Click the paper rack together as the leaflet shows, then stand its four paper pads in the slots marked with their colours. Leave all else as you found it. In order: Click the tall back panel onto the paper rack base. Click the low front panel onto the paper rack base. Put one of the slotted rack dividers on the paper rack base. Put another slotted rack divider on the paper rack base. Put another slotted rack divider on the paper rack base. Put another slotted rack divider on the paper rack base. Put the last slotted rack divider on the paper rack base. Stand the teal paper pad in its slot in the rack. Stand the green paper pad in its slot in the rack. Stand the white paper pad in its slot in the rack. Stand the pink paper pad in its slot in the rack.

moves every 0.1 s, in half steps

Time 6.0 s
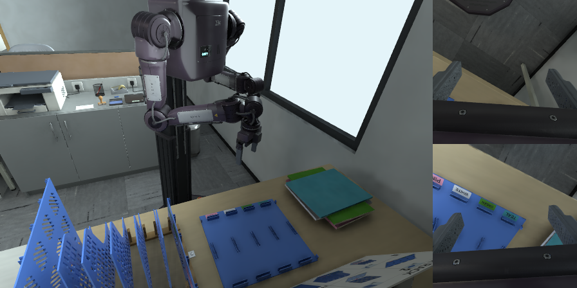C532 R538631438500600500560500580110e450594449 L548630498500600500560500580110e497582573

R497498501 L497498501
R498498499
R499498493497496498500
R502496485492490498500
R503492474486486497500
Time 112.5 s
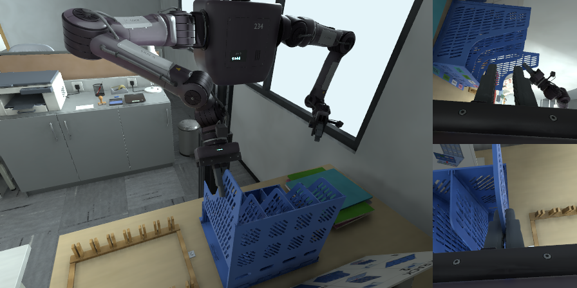C532 R512603354521577439406499467003e426518397 L615615456461514409494401487021e644529529

hold
R496520503
R498546503e514510492
R499568502
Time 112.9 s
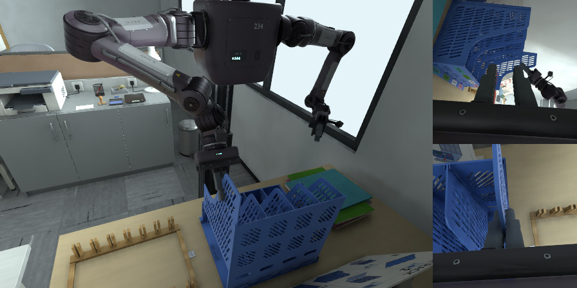C532 R512608354521576439406500467003e427519396 L614615456461514409494401487021e644529529

R499578502
R496578503e513542493
R496570503
R496550503
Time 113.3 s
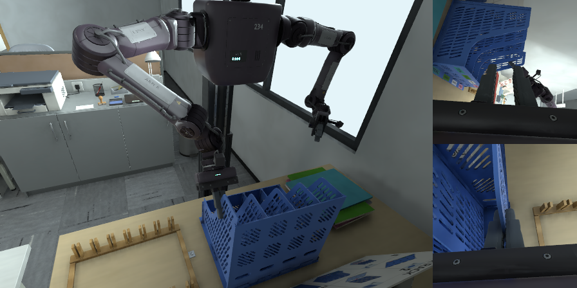C532 R512623354521576439406500467003e431527394 L615615456461514409494401487021e644529529

R498530503500500500522e508520498
R498512503
hold
hold
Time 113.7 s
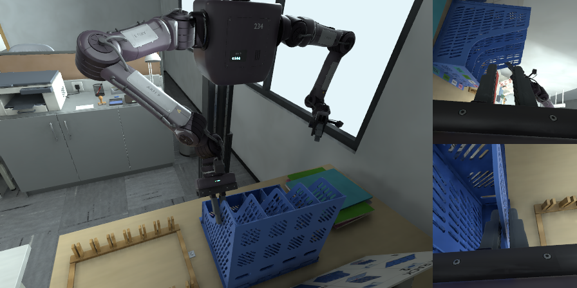C532 R512629354521577439406500467016e431529394 L614615456461514409494401487021e644530529

hold
hold
hold
hold
R493484512
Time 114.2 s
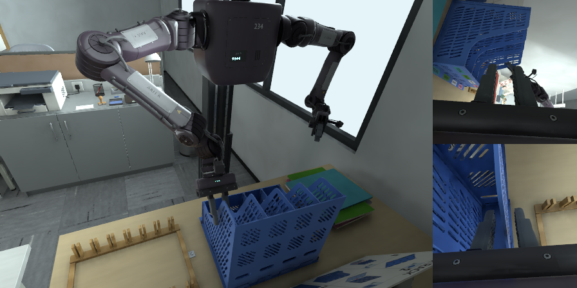C532 R512629354521576439406500467025e431529394 L615615456461514409494401487021e644529529

R490468526
R486454538
R483446543500500500540
R477452542500500500540
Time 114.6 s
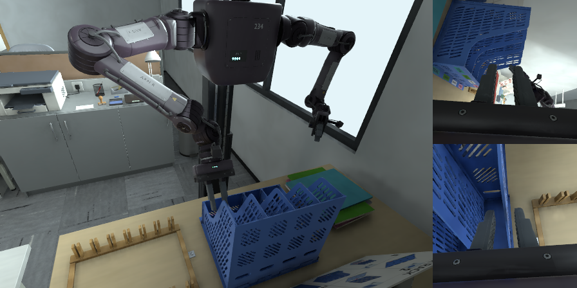C532 R509620362521577439406500467025e425526399 L615615456461514409494401487021e644529529

R469464535500500500540
R456476530500500500540
R439484528500500500540
R422486532
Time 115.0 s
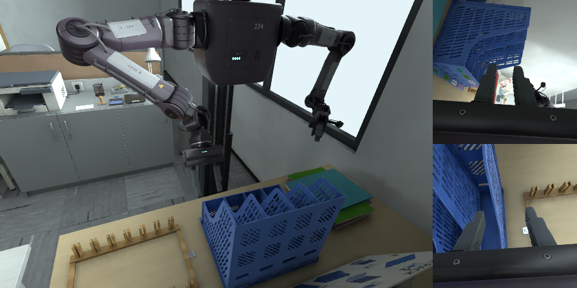C532 R500614368521577439406499467059e413523410 L615615456461514409494401487021e644529529

R413486536
R410484539e436480627
R411484537e453468629 Le501500498
R412484535e468460627
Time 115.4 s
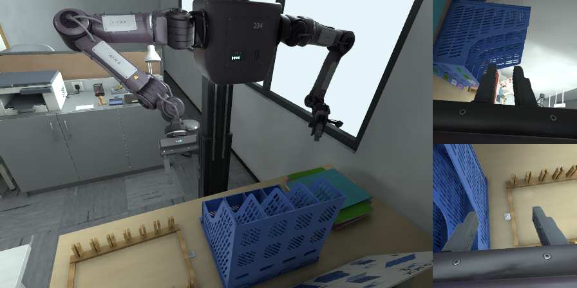C532 R483611376521577439406500467070e399519438 L614615456461514409494401487021e644530529

R417486534
R435488526
R453492519
R475496511
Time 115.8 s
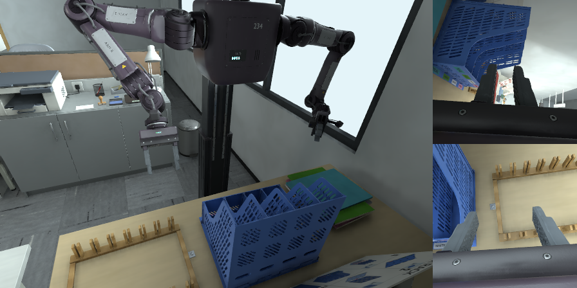C532 R467608382521576439406500467070e397511458 L614615456461514409494401487021e644530529

hold
hold
R498500499
hold
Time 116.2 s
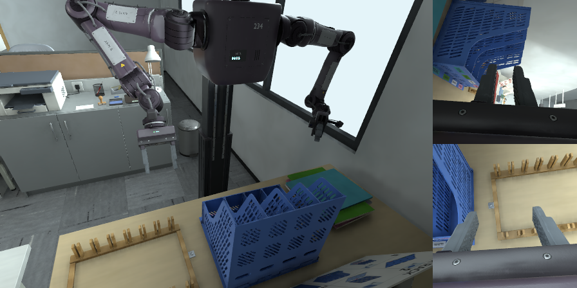C532 R465608383521577439406500467070e397510460 L614615456461514409494401487021e644530529

B498499500
B493495501
B485489502
B477483504
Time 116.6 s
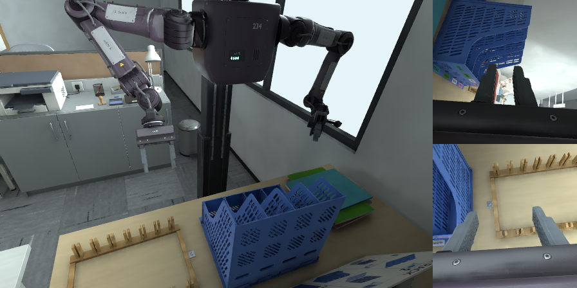C532 R463608384521577439406499467070e394510461 L612616458462514409495401487021e641529531

B470478505
B463473505
B457469506
B453466507
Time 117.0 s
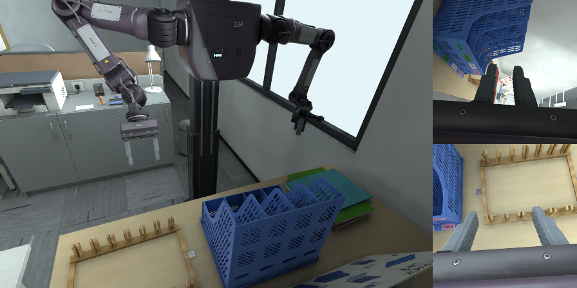C532 R447608394522577440406500465070e378510470 L595615470463514408495401487021e624529543

B450464508
B448462508
B446460508
B445460508
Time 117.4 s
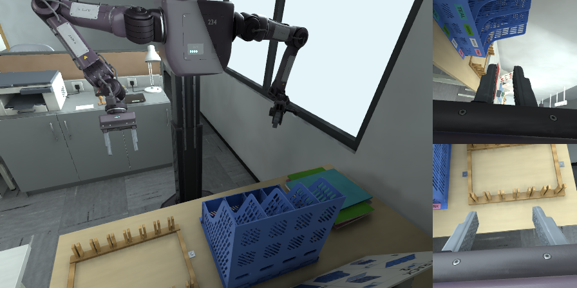C532 R426608407523577440407499463070e354510481 L572615487465514407495401487021e598530560

B446461509
B448462509
B451464508
B455467506
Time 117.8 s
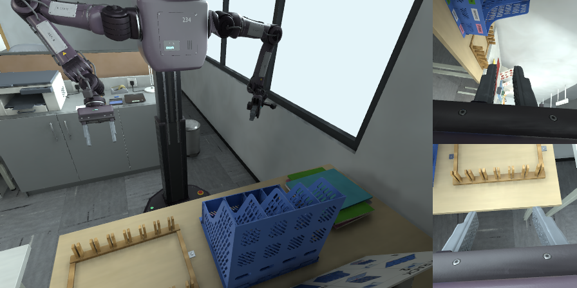C532 R406608418525576441408500461070e330510491 L550615501468514406495401487021e572530577

B460471506
B466475505
B472480504
B480485503
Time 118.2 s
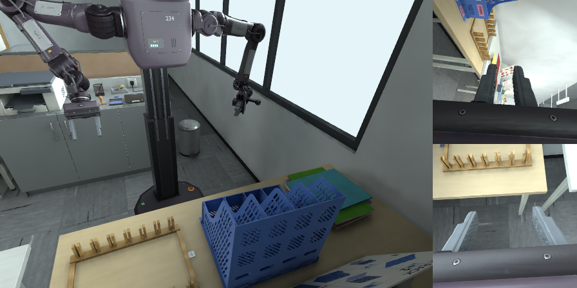C532 R389608427526576441409500459070e314510498 L531615513469514406495401487021e554530588

B488491502
B495497501
hold
hold
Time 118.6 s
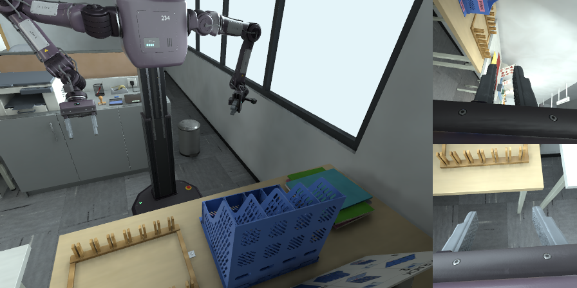C532 R384608429526576441409500459070e311510499 L527615516470514406495401486021e550530591

hold
hold
hold
hold
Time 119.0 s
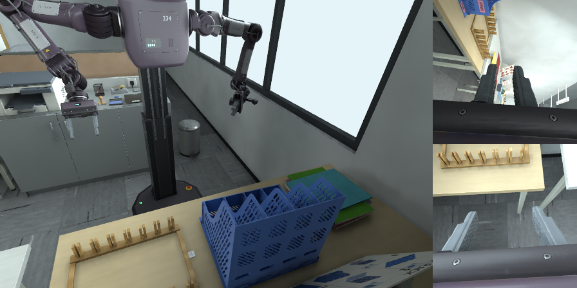C532 R385608429526577441409499459070e311510500 L528615516470514406496401486021e551530590

R499506502 L499504502
R500514500e500516500 L500516500e500516500
R500526500e500528504 L500526500e500526500
R499534502e500538504 L499534502e500536500
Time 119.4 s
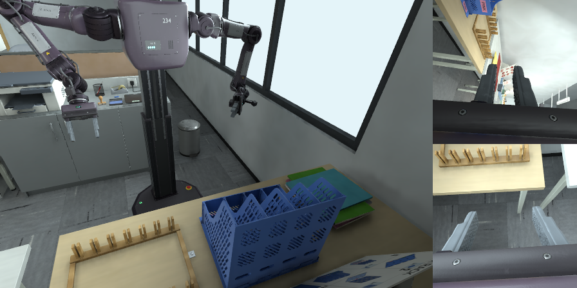C532 R385611429526577441409500459070e311514499 L527619515470514406496401486021e550533591

R498542503e500538496 L499542502e500542500
R497550501e500542488 L497550501e497552501
R499548502e499542493 L497546501e498548499
R499540502e501538498 L499538502e500540500
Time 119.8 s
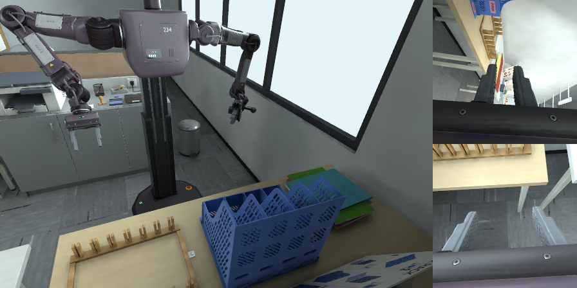C532 R385621429526577441409500459070e311523498 L527628516470514406496401486021e550543590

R499538502e501540503 L499538502e500538500
R499538502e501542503 L498540503e500540500
R499540502e500542500 L499540502e500542500
R499542502e500542500 L499542502e500542500
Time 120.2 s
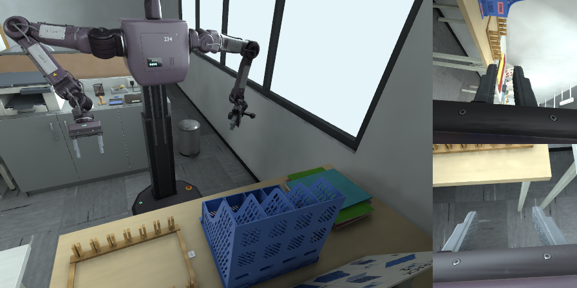C532 R385631429526577441409500459070e311532498 L527638516470514406496401486021e550552591

R499542502e499542502 L499542502e500542500
R499542502e499542502 L500540500e500542500
R497542501e500542500 L499540502e500542500
R497540501e500542500 L497540501e500542500
